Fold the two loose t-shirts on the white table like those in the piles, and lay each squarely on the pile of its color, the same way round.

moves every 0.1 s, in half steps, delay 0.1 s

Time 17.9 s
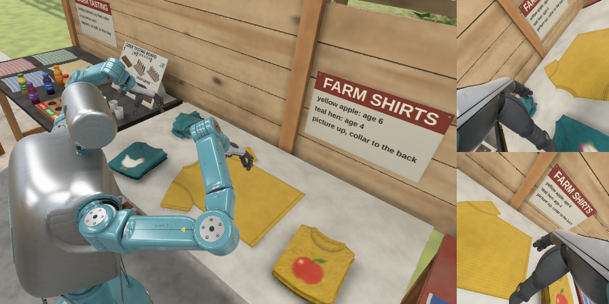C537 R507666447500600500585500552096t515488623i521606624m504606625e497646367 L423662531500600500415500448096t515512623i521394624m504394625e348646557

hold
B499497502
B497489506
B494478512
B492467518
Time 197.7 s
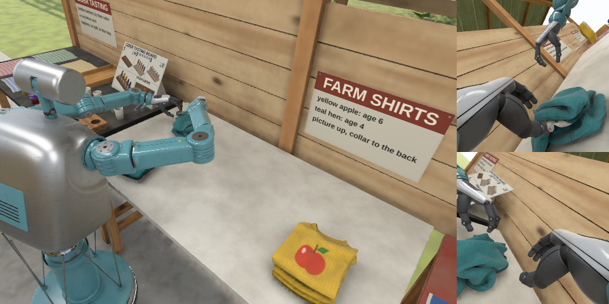C537 R475689582506588547512453587036t515522624i521572625m504573625e481657466 L438706611565576502424565496042t515482624i521424626m504425625e345672558

hold
hold
hold
hold
L498500502 B500500499
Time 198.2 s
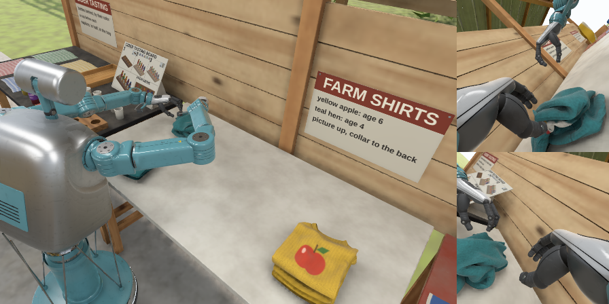C537 R475689581506588547512453587036t515522624i521572625m504573625e482657466 L438706611565576502424565497042t515482624i521424626m504425625e346671557

L494500504 B500500497
L492500507 B500499497
hold
hold
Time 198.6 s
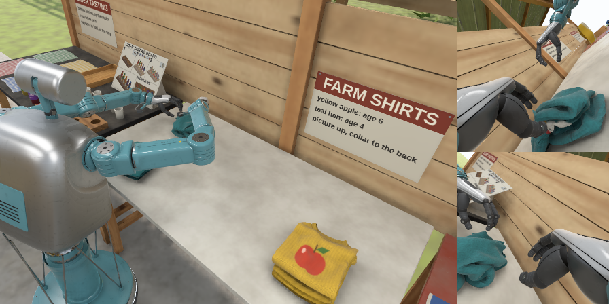C537 R476689580507588547513453587036t515522624i521572625m504573625e482657465 L438706611565576502424565497042t515482624i521424626m504425625e347671557

hold
hold
L500498502
L498494506
L497492512502498500500
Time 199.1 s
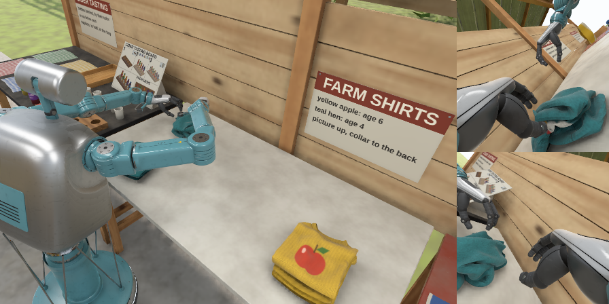C537 R476689580507588547513453587036t515522624i521572625m504573625e482657465 L438706611565576502424565497042t515482624i521424626m504425625e346671558

L495486516502496500500e479512513
L493484515502496500500e469522520
L492488507e459528523
L492492497502498500500e453532523
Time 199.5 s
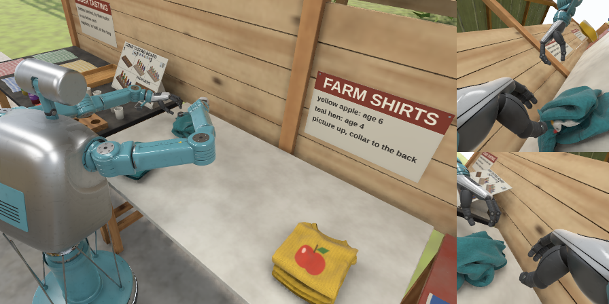C537 R476689580507588547513453587036t515522624i521572625m504573625e482657465 L437704613564576504424564497042t515482624i521424626m504425625e341675561

L491498487500500500500e453530521
L491502479
L492506476498502500500
L495506478498502500500
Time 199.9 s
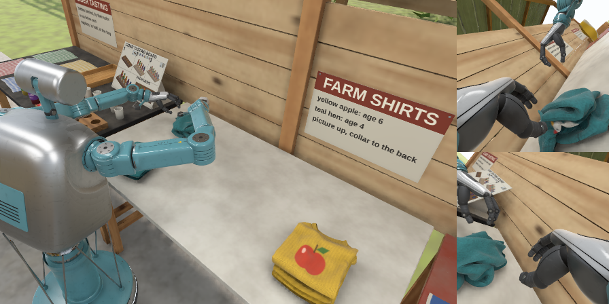C537 R476689580507588547513453587036t515522624i521572625m504573625e482657465 L435702612564577505424564496042t515482624i521424626m504425625e332681565

L497504486498502500500
hold
hold
hold
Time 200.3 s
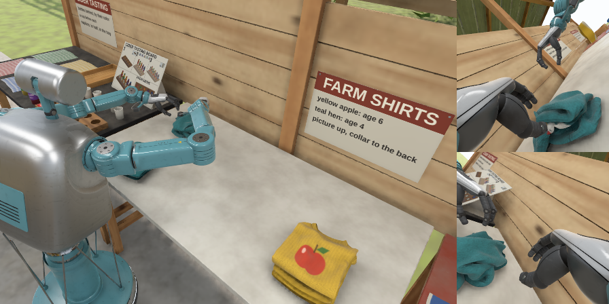C537 R476689580507588547513453587036t515522624i521572625m504573625e482657465 L434703609564577503423564496042t515482624i521424626m504425625e328683567

L496498500 B500500499
L492500505 B500500497
L487500509500498500500 B500499495
L481500511500496500500 B500499493
